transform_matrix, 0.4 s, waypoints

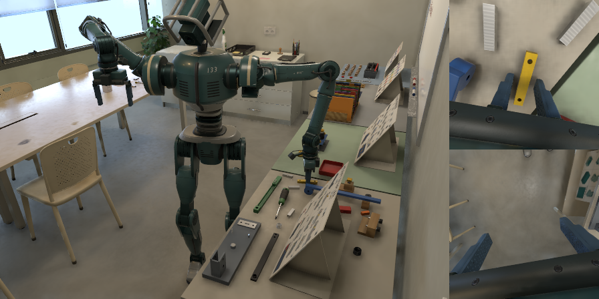R 389 -253 485, 0 0 -100, 0 100 0, 110. L 97 487 18, 0 0 -100, -100 -2 0, 34. Base. Camera 1547 382 925, -87 -17 -46, -18 98 -3
right matrix: -1.000 0.000 0.000 0.389 0.000 1.000 0.001 -0.253 0.000 0.001 -1.000 0.485; gripper: 0.110
left matrix: 0.022 -1.000 -0.002 0.097 -1.000 -0.022 -0.001 0.487 0.001 0.002 -1.000 0.018; gripper: 0.034
base: 0.000 0.000 0.000

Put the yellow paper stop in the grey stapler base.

left matrix: 0.021 -1.000 -0.002 0.097 -1.000 -0.021 0.000 0.487 0.000 0.002 -1.000 0.015; gripper: 0.009
